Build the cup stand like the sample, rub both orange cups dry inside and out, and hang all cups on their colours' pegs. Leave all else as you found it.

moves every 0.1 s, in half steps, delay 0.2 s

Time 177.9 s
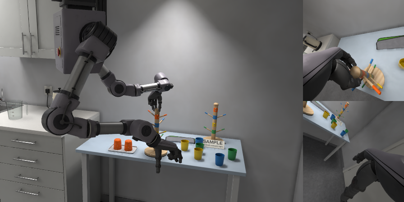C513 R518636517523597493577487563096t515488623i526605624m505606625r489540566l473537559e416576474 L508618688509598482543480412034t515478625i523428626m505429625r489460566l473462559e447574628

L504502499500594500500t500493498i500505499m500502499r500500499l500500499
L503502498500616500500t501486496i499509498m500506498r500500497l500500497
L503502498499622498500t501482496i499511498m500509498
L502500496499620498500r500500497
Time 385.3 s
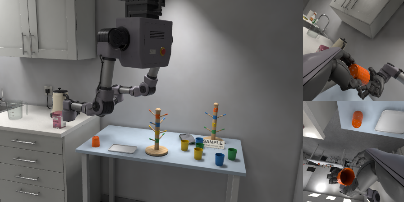C513 R402623708436471429508589456073t515503624i524590625m505591625r489540566l473538560e489586700 L388619691564517575573516434042t515483625i523426626m505426626r488457556l472460551e435591590

R480492477t500498500
R486496485r500500501
hold
hold
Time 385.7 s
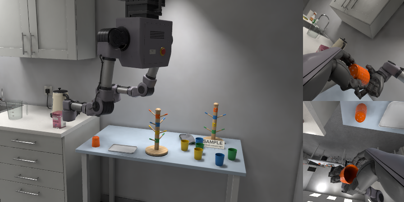C513 R397621702435471429508589456069t515505624i524589625m505590625r489540565l473538560e487586695 L388619691564517575573516434042t515483625i523426626m505426626r488457556l472460551e435591590

R500500500
hold
Rt500501500i500498500m500498500
R499498498t500505500i499495500m500495500
R498498497i499495500
R498500497t500505500i499495500m500495500
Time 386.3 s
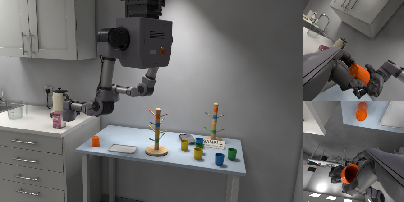C513 R397621702435471430508589456068t515505624i524587625m505588625r489540566l473538560e487586695 L388619691564517575573516434042t515483625i523426626m505426626r488457556l472460551e435591590

R498500497t500504500i499495500m500495500
Rt500504500i500495500m500495500
Rt500504500i500495500m500495500
Rt500504500i500501500m500495500
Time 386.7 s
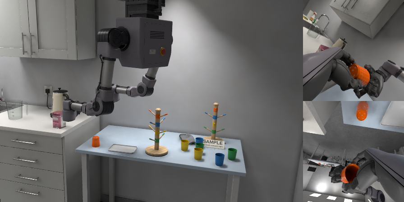C513 R396621701435471430508589456056t515511624i524581625m505582625r489540566l473538560e487586694 L388619691564517575573516434042t515483625i523426626m505426626r488457556l472460551e435591590

Rt500502500i500499500m500499500
Rt500508500i500496500m500497499r500500498l500500498
Rt500513498i499493499m500494498r500500497
Rt501514498i499493499m500493498l500500497
Rt501515498i499491499m500491498r500500497
Rr500500497l500500498
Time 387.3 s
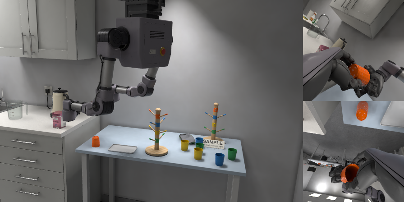C513 R396621701435471429508589456052t515513624i524580625m505580625r489540564l473538558e487586694 L388619691564517575573516434042t515483625i523426626m505426626r488457556l472460551e435591590

Rl500500498
Rr500500497l500500498
Lt502474494i499513497m500512496
Rr500501497l500501498 Lt501491499i500505499m500504499
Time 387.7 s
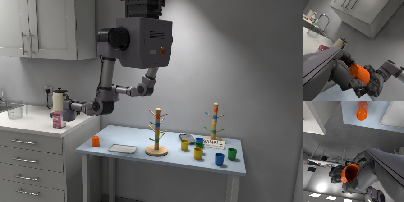C513 R396621701435471429508590456051t515513624i523580625m505580625r489540561l473538555e486586694 L388619691564517575573516434042t515483625i523426626m505426626r488457556l472460551e435591591

Lt500501500i500499500m500499500
hold
Rr500501498l500501498 Li500499500m500499500
Lt500501500
Lt500502500i500497500m500497500
Lt500506500i501494500m500494500r500501503l500501502
Lt500506499i501491499m500491499r500501505l501502505
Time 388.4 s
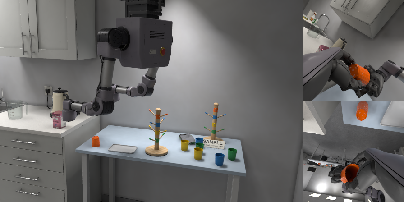C513 R396621701435471429508590456051t515513624i523580625m505580625r488542556l472539552e487586694 L388619691564517575573516434047t515486625i523423626m505424626r488457556l472460551e435591590

Lt500504499i501495499m500495499r500501505l501502506
Lt500500499i500498500r500501505l500501505
Lt500499500r500501504l500501504
R501500502 L499500498r500502504
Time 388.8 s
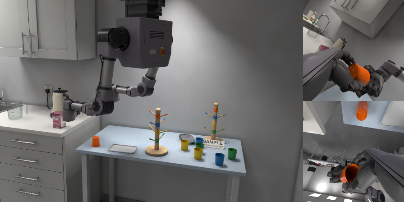C513 R396621701435471429508589456051t515513624i523580625m505580625r488542556l472539551e487586694 L388619691564517575573516434060t515491624i524416625m505416625r488458561l473462557e435591590

R507504510501500502500 L496498493i500501500r500501503
R515508523505498504500 L491498489
R526518540512496511500 L486496485r500500501
R534526556521494517500 L484496482
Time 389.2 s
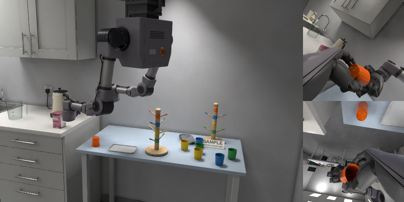C513 R397621702436471429507590457051t515513624i523580625m505580625r488542556l472539551e487586696 L387618690564517575573516434059t515490624i524416625m505416625r489460565l473463559e434591589

R544536572531492525500 L485494481
R551540582538490533500 L486496483
R556542583543488534500 L490498488
R557540577546486534500 L493500493
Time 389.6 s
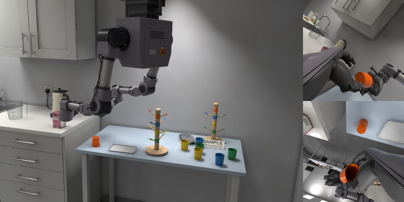C513 R405628715444475421495596473051t515513624i523580625m505580625r488542556l472539551e491584707 L384617686564517575573516434059t515490624i524417625m505416625r489460566l473463559e431590586

R559538569549484535500
R559536562550482532500 L499500498
R557534554548480531500
R555534548550478529500
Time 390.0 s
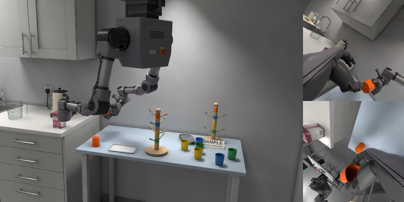C513 R418636730457490410471596503051t515513624i523580625m505580625r488542556l472539551e496582715 L383617685564517575573516434059t515490624i524417625m505416625r489460566l473463559e430590585

R551532538549476528500
R550532532550474525500 L500500500
R547532529549472523500
R542532525549472523500
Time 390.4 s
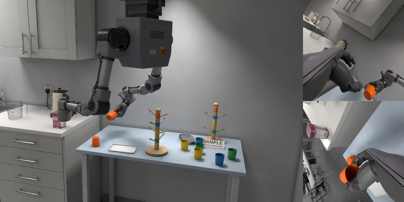C513 R430644739472516405450582528051t515513624i523580625m505580625r488542556l472539551e502582718 L383617685564517575573516434059t515490624i524417625m505416625r489460566l473463559e430590585

R542532520549470521500
R537530517548468519500
R533530514547466517500
R529528512547466517500
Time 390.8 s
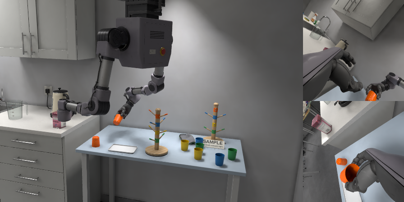C513 R439652745487546412431560541051t515513624i523580625m505580625r488542556l472539551e507584716 L383617685564517575573516433059t515490624i524417625m505416625r489460566l473463559e430590585

R530528509549464516500
R524528508545462514500
R520526509545462511500
R518524510545462511500
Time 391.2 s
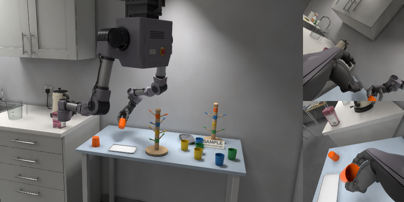C513 R446659748500572430415537538051t515513624i523580625m505580625r488542556l472539551e512585713 L383617685564517575573516433059t515490624i524417625m505416625r489460566l473463559e430590585

R518524510545460511500
R515524509546460508500
R511520510545460507500
R508520509544460505500
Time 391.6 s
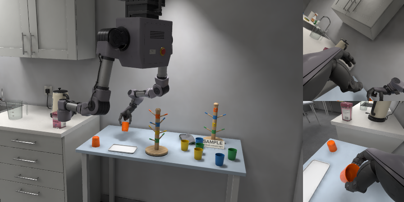C513 R450665751510591459404519521051t515513624i523580625m505580625r488542556l472539551e514587707 L383617685564517575573516434059t515490624i524417625m505416625r489460566l473463559e430590585

R508518512540462503500
R507516510532468501500t502514499m500492499r500501499l500501499
R504510507522478500500
R502506506514486500500
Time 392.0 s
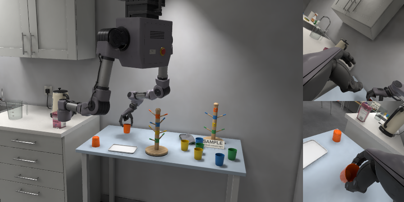C513 R452669754514599491401514498051t515513624i523580625m505580625r488542556l472539551e515589703 L383617685564517575573516434059t515490624i524417625m505416625r489460566l473463559e430590585

R501504502507492500500
R500502500504498499500
hold
R500500500500500500500
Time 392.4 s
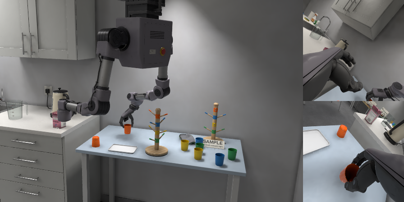C513 R453671756514599501401514490051t516513624i523579625m505579625r488543555l472540550e515589701 L383617685564517575573516434059t515490624i524417625m505416625r489460566l473463559e430590585

R500500500
hold
R500502500
R500512500
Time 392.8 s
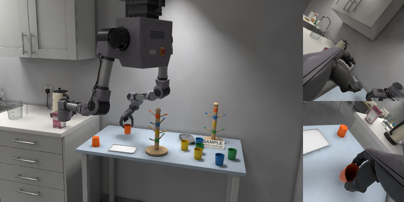C513 R453671756514599502401514490051t516513624i523579625m505579625r488543555l472540550e515589701 L383617685564517575573516434059t515490624i524417625m505416625r489460566l473463559e430590585

R500522500
R498530501
R498534501499500498500
R498530501
